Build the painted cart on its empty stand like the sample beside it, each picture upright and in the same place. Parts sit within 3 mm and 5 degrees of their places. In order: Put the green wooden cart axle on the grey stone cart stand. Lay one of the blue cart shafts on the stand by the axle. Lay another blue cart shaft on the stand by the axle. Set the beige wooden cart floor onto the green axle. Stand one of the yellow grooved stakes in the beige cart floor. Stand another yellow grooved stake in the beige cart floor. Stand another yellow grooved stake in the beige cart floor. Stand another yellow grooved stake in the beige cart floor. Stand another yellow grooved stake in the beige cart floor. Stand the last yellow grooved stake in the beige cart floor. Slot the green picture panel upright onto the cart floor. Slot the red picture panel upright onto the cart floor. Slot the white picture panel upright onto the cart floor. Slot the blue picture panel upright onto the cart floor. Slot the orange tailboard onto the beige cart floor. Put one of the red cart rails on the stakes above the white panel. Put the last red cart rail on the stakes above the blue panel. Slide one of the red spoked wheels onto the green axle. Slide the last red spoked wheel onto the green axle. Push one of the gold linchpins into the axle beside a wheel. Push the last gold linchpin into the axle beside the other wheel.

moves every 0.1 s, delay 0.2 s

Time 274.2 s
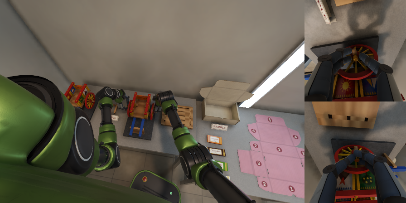C557 R504709369480598496501497400000t500492645i512505645m488513648e537638271 L451713377524597496541494591017t500518646i512484646m488484647e449655279 E525557

hold
hold
hold
R501501498
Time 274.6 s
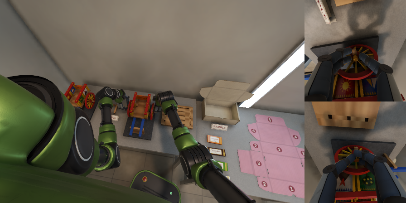C557 R504710369480598496501497400000t500492645i512505645m488513648e537638271 L451713377524597496541494591017t500518646i512484646m488484647e449655279 E525557

R501503498
R501505498
R500506499t500503499m500492497
R500506499t500501500m500497499
R500505499t500499500i500501500m500501500
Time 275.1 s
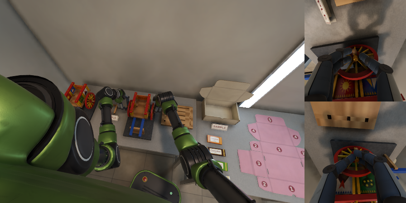C557 R504711369480598496501497400000t500492645i512505645m488513648e537638271 L451713377524597496541494591017t500518646i512484646m488484647e449655279 E525557

Rt500498500i500503500m500502500
Rt500497499i500504500m500503499
Rt500496499i500505500m500504499
Rt500493499i500508501m500505499
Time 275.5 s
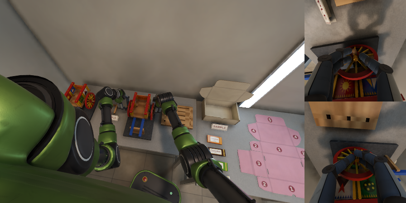C557 R504713369480598496501497400003t500490646i512506645m488515648e537637272 L451713377524597496541494591017t500518646i512484646m488484647e449655279 E525557

Rt500494500i500507502m500501500
Ri500506502m500499500
hold
hold
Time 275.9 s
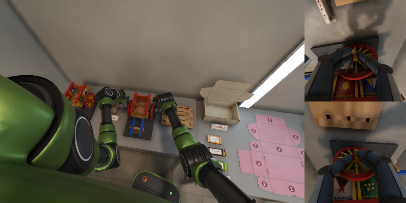C557 R504713369480598496501497400016t500483645i512514646m488519647e537638272 L451713377524597496541494591017t500518646i512484646m488484647e449655279 E525557

R500498498m500499500 L500498498
R500497497i500501500 L500498497
R500497495 L500498496
R500497495 L500498496
L500498496
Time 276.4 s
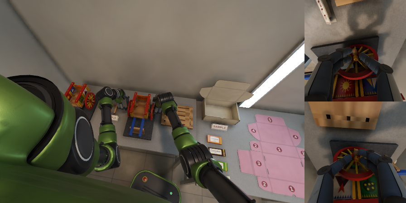C557 R504713369480598497501497400017t500483645i512516647m488517647e537638272 L451713377524597496541494591017t500518646i512484646m488484647e449655279 E525557

R500498497
hold
hold
hold
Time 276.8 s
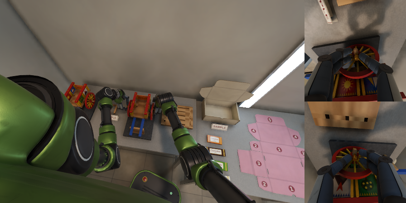C557 R504712368480598497501497400017t500483645i512516647m488517647e537639271 L451713376524597496541494591017t500518646i512484646m488484647e449655278 E525557

hold
hold
R501499498
L501499498
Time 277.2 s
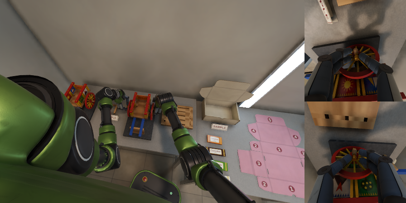C557 R504712368480598496501497400017t500483645i512516647m488517647e537639270 L451713376524597496541494591017t500518646i512484646m488484647e449655278 E525557

R501498497
L500499497
hold
R500499499 L500499498
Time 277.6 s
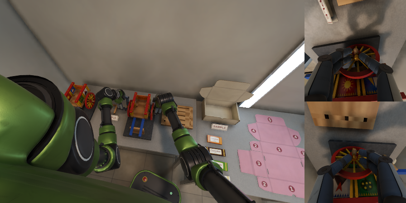C557 R504712368480598496501497400017t500483645i512516647m488517647e538639270 L451713376524597496541494591017t500518646i512484646m488484647e449655278 E525557

R500499500 L501499500
R500499502 L501499502
hold
R501499500
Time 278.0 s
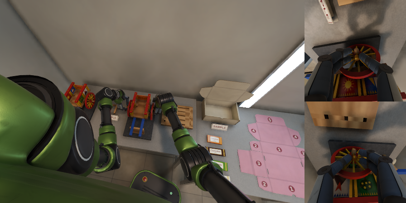C557 R504712368480598496501497400017t500483645i512516647m488517647e537639270 L451713376524597496541494591017t500518646i512484646m488484647e449655278 E525557

hold
hold
R501500499 L501498499
L501499500
R501501500 L501499501
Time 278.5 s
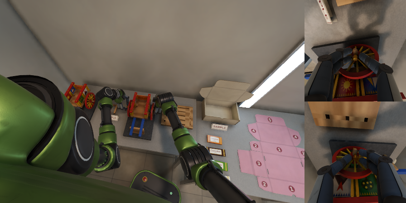C557 R504712368480598496501497400017t500483645i512516647m488517647e537639270 L451713376524597496541494591017t500518646i512484646m488484647e449655278 E525557

R501500501 L501499501
hold
hold
R500499499
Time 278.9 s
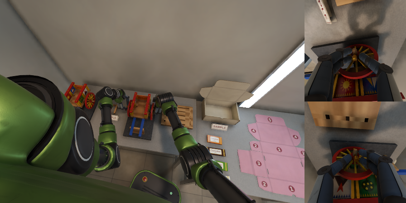C557 R504712369480598496501497400017t500483645i512516647m488517647e537638271 L451713377524597496541494591017t500518646i512484646m488484647e449655279 E525557

hold
L500499499
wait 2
R501499499
R501499500 L501498500
L501498501
R501499500
